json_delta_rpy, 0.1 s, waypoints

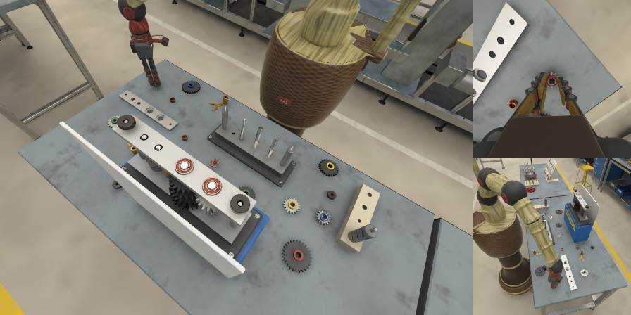R 391 -537 34, 0 0 -100, -71 -71 0, 25. Base. Camera 839 164 675, -46 -24 -86, -58 81 8

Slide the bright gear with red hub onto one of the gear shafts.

{"arm": {"position": {"x": -0.3, "y": 4.9, "z": 25.6}, "rotation": {"roll": -0.2, "pitch": -0.3, "yaw": 0.5}, "grip": 0.00}, "base": {"forward": 0.6, "left": -0.1, "turn_left": 0.0}}
